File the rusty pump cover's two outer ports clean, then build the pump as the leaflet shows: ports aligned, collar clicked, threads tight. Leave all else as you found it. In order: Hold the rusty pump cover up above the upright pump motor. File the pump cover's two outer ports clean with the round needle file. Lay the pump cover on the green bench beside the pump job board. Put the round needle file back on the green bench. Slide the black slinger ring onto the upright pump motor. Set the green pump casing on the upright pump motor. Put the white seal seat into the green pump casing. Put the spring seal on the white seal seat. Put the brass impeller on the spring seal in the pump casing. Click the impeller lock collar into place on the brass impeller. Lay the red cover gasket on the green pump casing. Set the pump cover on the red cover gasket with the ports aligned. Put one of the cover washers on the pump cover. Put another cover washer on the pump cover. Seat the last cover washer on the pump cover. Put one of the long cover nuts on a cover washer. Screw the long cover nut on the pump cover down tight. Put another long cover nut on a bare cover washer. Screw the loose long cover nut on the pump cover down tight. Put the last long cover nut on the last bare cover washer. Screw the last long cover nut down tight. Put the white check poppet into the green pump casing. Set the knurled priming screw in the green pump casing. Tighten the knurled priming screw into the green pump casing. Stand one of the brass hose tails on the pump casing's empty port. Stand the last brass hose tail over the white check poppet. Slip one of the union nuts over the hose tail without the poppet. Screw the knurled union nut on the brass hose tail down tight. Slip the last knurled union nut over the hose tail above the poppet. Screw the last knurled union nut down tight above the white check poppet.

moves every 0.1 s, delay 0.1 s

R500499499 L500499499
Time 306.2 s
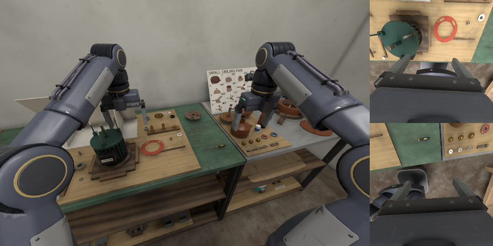C535 R560575352500600500598500521110e570540278 L448576357500600500598500521110e438547286 E488535

R500498499 L500498499
R500495499e500496501 L500496499e500496500
R499491499e500491500 L499491499e500491500
R499487499e500486500 L499486498e500486500
R499483499e500483500 L500483499e500484500
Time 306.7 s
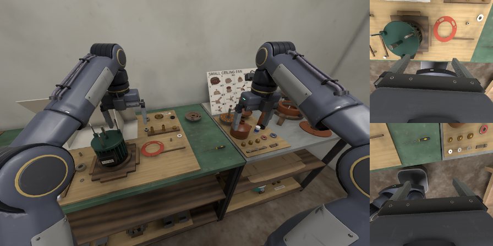C535 R560575352500600500598500521110e570540278 L448576357500600500598500521110e438547286 E488535

R500479499e500480501 L500480499e500481501
R500475499e499478501 L500476499e501480502
R500473499e499479502 L500473499e502481503
R499474499e499479502 L499474499e502481503
R500478499e500479501 L499477499e500480501
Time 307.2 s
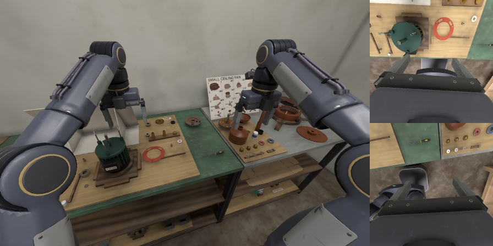C535 R560573352500600500598500521110e570540279 L448575358500600500598500521110e438548287 E488535

R499479498e500479500 L500478499e499478500
R500479498e500479500 L500479498e499478500
R499477499e500479501 L499478499e500479500
R499477499e500479501 L499478499e501480501
R500478499e499479501 L500478499e500479501
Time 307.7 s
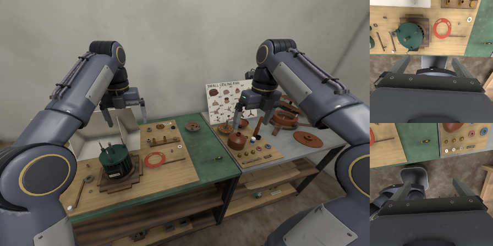C535 R560573352500600500598500521110e570540279 L448575358500600500598500521110e438548287 E488535

R500478499e499478501 L500478498e500479501
R500478499e500479500 L499479499e500479500
R499478499e500479501 L499478499e500479501
R500478498e500478500 L500478499e500478500
R499478498e500479500 L500478498e500479500
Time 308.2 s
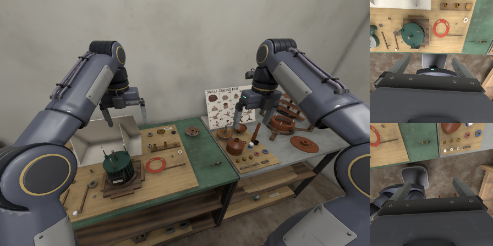C535 R560573352500600500598500521110e570540279 L448575358500600500598500521110e438548286 E488535

R499479499e500479500 L500479498e500479500
R500478499e500479501 L500478499e500480501
R500477499e500478501 L499477499e500479501
R500477499e500479501 L499478499e500479501
R499477499e499478501 L499478499e500479501
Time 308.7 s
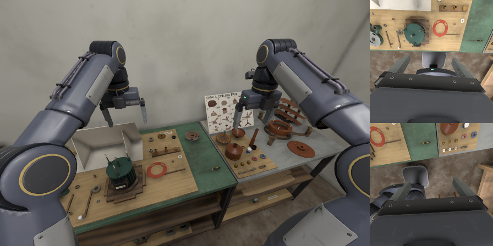C535 R560573352500600500598500521110e570541279 L448575357500600500598500521110e438549286 E488535

R499478498e499478500 L500478499e500479501
R499478498e500479500 L500478498e500479501
R500478498e500479501 L500478498e501480501
R500478499e500479501 L499478499e501479501
R499479499e500479501 L499478499e500479501
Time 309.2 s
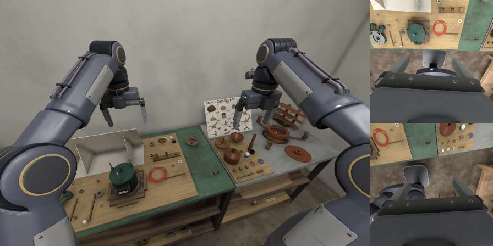C535 R560573352500600500598500521110e570540279 L448574358500600500598500521110e438548287 E488535

R500479499e500479501 L500479498e500479500
R500478499e499479501 L500479498e500479500
R499480498e500479500 L500481499e499479500
R499484498e501478499 L499484499e498477498
R500489499e500484499 L499488498e498483498
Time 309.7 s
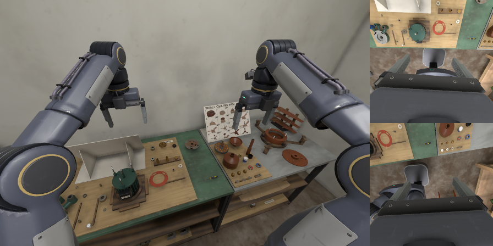C535 R560575352500600500598500521110e570541278 L448576357500600500598500521110e438548286 E488535

R500493499e500492500 L500493498e499492500
L500497499
hold
hold
hold
R498509493502500500500 L494506490501500500500
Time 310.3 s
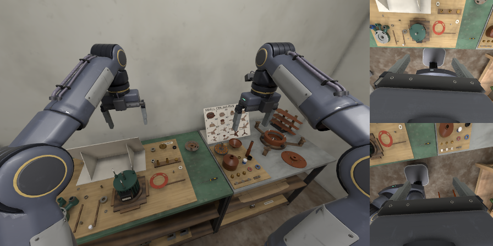C535 R560575352500600500598500521110e571540278 L448576357500600500598500521110e438547286 E488535

R497521487504500501500 L488513480503500500500
R496531480507500501500 L482518470504500501500
R496538477508500502500 L479522465505500501500
R496543476508500502500 L477525464505500501500
R496544477509500502500 L476526463505500501500
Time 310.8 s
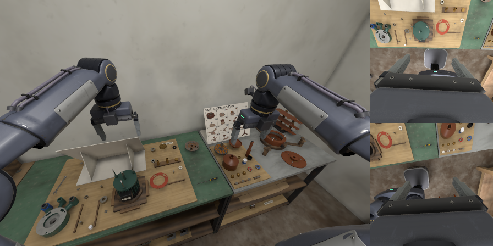C535 R558591344498600510598500521110e575540260 L441586345499600506598500521110e426540263 E488535

R495545477509500502500 L477527463505500501500
R495544475509500502500 L477527462505500501500
R496542476508500502500 L477527461505500501500
R497540478507500502500 L476527461505500501500
R497532482506500501500 L477527462505500501500
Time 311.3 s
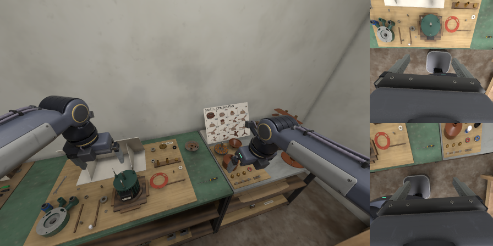C535 R556615333495597525598500521110e578545242 L428601326497599516598500521110e418540237 E488535

R497523486505500501500 L476528462505500502500
R499511493 L478526463505500501500
L477527462505499501500
L478526464505499501500
L480523467504500501500
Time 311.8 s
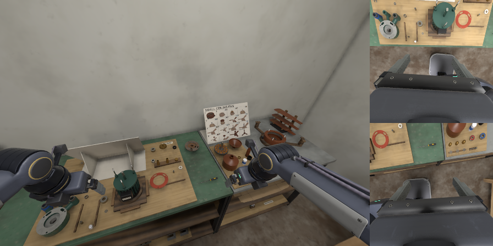C535 R555623328494595531598500521110e578546237 L415616306495596526598500522110e416546212 E488535

L484518474503500501500
L488514481503500501500e501512477
L493508489
hold
R500500500
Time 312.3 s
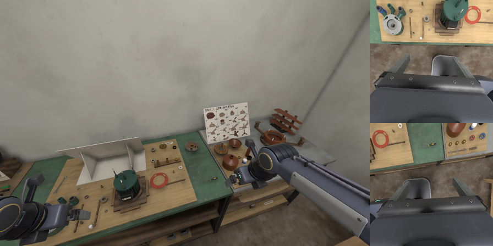C535 R555623328493595530598500521110e578546238 L409623296494595531598499521110e417552201 E488535

hold
hold
hold
E506508
E522529
E541553
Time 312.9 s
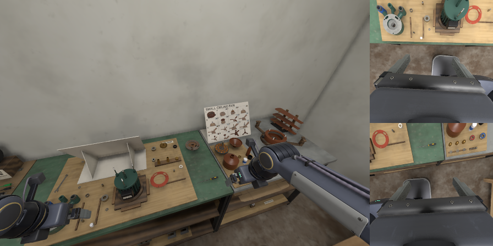C537 R558622327494595531598500519110e578545236 L411623299494595531598500519110e417551204 E489538

E550564
E542554
hold
hold
hold
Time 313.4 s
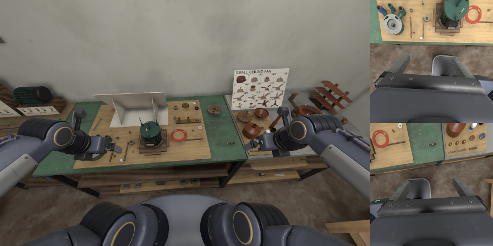C551 R575618317500595531600500500110e577541224 L425619317500595531600500500110e413547223 E500551

hold
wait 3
B501500505
B505500517
B510501533
B515501548
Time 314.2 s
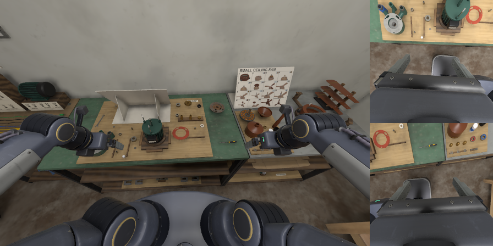C551 R575618317500595531600500499110e577541226 L425618317500595531600500500110e413547223 E500552

B518502559
B520502567
B521502571
B521502569
B519502562
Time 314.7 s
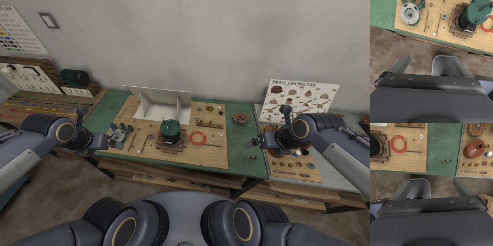C551 R575618317500595531600500499110e578541227 L425619317500595531600500500110e413547222 E500552

B516501552
B511501537
B506500522
hold
hold
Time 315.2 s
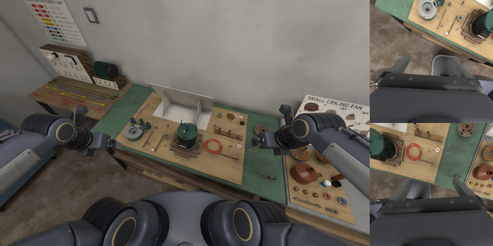C551 R575618317500595531600500499110e577541224 L425619317500595531600500500110e413547223 E500552

hold
hold
hold
R496500509500493498500
R492499518500485495500
